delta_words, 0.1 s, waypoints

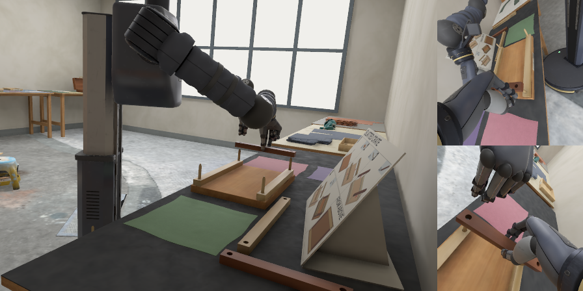R 209 237 1283, 0 100 0, 43 0 90, 23, tips 16 25 124, 24 63 126, 6 63 126, -10 43 56, -22 42 51. L 117 197 1374, 0 100 0, -7 0 100, 0, tips 14 -42 122, 24 -49 125, 6 -50 125, -10 -42 60, -21 -40 55. Base. Camera 1160, 1 19 98, 100 -8 0

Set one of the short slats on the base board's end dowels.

R right 1 down 4 away 1 tipaway 0 close 14t501521494i498489497m500491496r500499500l500500500 L right 0 tipaway 0t500500500i499501500m499501500r500500498l500500499 B500500500
